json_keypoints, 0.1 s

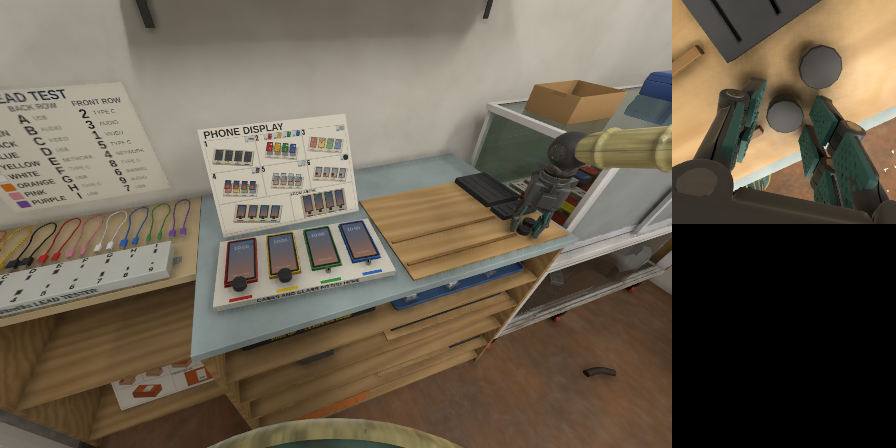R 728 -543 883, 0 0 -100, -48 -88 0, 43. Base. Camera 135 -1 1389, 76 1 -65, 1 -100 0
{"arm": {"points": [727.8, -543.5, 1002.8, 743.2, -515.7, 882.9, 712.8, -571.0, 882.8]}, "base": [0.0, 0.0, 0.000]}

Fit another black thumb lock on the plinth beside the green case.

{"arm": {"points": [728.0, -544.1, 1003.1, 739.1, -524.1, 883.2, 717.3, -563.6, 883.1]}, "base": [-0.1, 0.1, 0.000]}
